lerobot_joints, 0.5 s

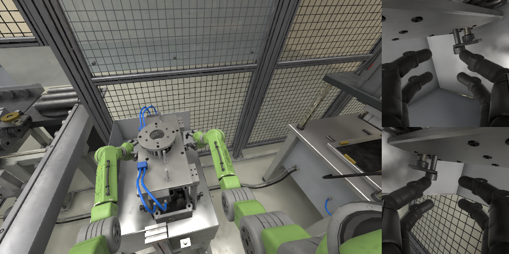R joints 3 30 3 64 45 -68 -15, 757 -139 92, 64 34 -69, 64 28 72, 36, tips 18 -26 147, 18 25 146, -18 26 146, -18 -26 146. L joints 8 26 7 66 45 -70 -15, 746 190 92, 66 -29 -69, -65 23 -72, 36, tips 18 26 147, 18 -26 147, -18 -26 146, -18 26 147. Torso joints 602. Base. Head -11 42. Camera 118 -15 798, 73 -14 -67, -18 -98 0
{"right_j1.pos": 3.1, "right_j2.pos": 30.3, "right_j3.pos": 3.4, "right_j4.pos": 63.5, "right_j5.pos": 45.2, "right_j6.pos": -68.3, "right_j7.pos": -15.5, "right_grip.pos": 28, "right_thumb_x.pos": 18.3, "right_thumb_y.pos": -26.1, "right_thumb_z.pos": 146.9, "right_index_x.pos": 18.4, "right_index_y.pos": 25.5, "right_index_z.pos": 146.5, "right_middle_x.pos": -18.4, "right_middle_y.pos": 26.2, "right_middle_z.pos": 146.2, "right_ring_x.pos": -18.4, "right_ring_y.pos": -26.2, "right_ring_z.pos": 146.5, "left_j1.pos": 7.5, "left_j2.pos": 25.5, "left_j3.pos": 7.2, "left_j4.pos": 66.0, "left_j5.pos": 45.3, "left_j6.pos": -70.0, "left_j7.pos": -14.5, "left_grip.pos": 28, "left_thumb_x.pos": 18.3, "left_thumb_y.pos": 25.8, "left_thumb_z.pos": 146.6, "left_index_x.pos": 18.4, "left_index_y.pos": -26.0, "left_index_z.pos": 146.6, "left_middle_x.pos": -18.4, "left_middle_y.pos": -26.0, "left_middle_z.pos": 146.2, "left_ring_x.pos": -18.4, "left_ring_y.pos": 25.8, "left_ring_z.pos": 146.8, "t1.pos": 601.8, "forward.pos": 0.0, "left.pos": 0.0, "turn_left.pos": 0.0, "pan.pos": -10.6, "tilt.pos": 42.1}

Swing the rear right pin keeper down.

{"right_j1.pos": 2.3, "right_j2.pos": 32.8, "right_j3.pos": 0.3, "right_j4.pos": 58.1, "right_j5.pos": 47.1, "right_j6.pos": -61.6, "right_j7.pos": -22.1, "right_grip.pos": 28, "right_thumb_x.pos": 18.3, "right_thumb_y.pos": -26.0, "right_thumb_z.pos": 146.9, "right_index_x.pos": 18.4, "right_index_y.pos": 25.7, "right_index_z.pos": 146.5, "right_middle_x.pos": -18.4, "right_middle_y.pos": 26.4, "right_middle_z.pos": 146.3, "right_ring_x.pos": -18.4, "right_ring_y.pos": -25.8, "right_ring_z.pos": 146.1, "left_j1.pos": 6.9, "left_j2.pos": 28.0, "left_j3.pos": 4.0, "left_j4.pos": 60.9, "left_j5.pos": 47.6, "left_j6.pos": -63.9, "left_j7.pos": -21.0, "left_grip.pos": 28, "left_thumb_x.pos": 18.2, "left_thumb_y.pos": 26.0, "left_thumb_z.pos": 146.4, "left_index_x.pos": 18.4, "left_index_y.pos": -25.7, "left_index_z.pos": 146.7, "left_middle_x.pos": -18.4, "left_middle_y.pos": -25.8, "left_middle_z.pos": 146.2, "left_ring_x.pos": -18.4, "left_ring_y.pos": 26.5, "left_ring_z.pos": 146.6, "t1.pos": 601.8, "forward.pos": 0.0, "left.pos": 0.0, "turn_left.pos": 0.0, "pan.pos": -10.7, "tilt.pos": 42.1}
